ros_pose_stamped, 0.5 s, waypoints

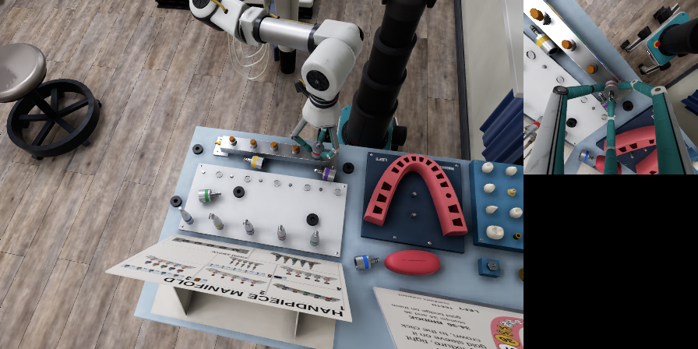R 419 -172 58, 0 0 -100, -32 95 0, 26, tips 0 -18 199, 18 10 199, -17 10 199. Base. Camera 905 -146 868, -42 -17 -89, -22 97 -8
pose: {position: {x: 0.4191, y: -0.1718, z: 0.0575}, orientation: {x: 0.164, y: -0.986, z: 0.000, w: 0.000}}
gripper: {position: 0.0258}
thumb: {thumb_x: 0.0000, thumb_y: -0.0177, thumb_z: 0.1989}
index: {index_x: 0.0179, index_y: 0.0095, index_z: 0.1991}
middle: {middle_x: -0.0170, middle_y: 0.0104, middle_z: 0.1992}
base: {forward: 0.0000, left: 0.0000, turn_left: 0.000}

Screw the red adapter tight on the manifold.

pose: {position: {x: 0.4177, y: -0.1710, z: 0.0572}, orientation: {x: -0.453, y: -0.891, z: -0.001, w: 0.001}}
gripper: {position: 0.0109}
thumb: {thumb_x: 0.0000, thumb_y: -0.0057, thumb_z: 0.1949}
index: {index_x: 0.0009, index_y: 0.0025, index_z: 0.1930}
middle: {middle_x: -0.0018, middle_y: -0.0003, middle_z: 0.1933}
base: {forward: 0.0000, left: 0.0001, turn_left: 0.000}
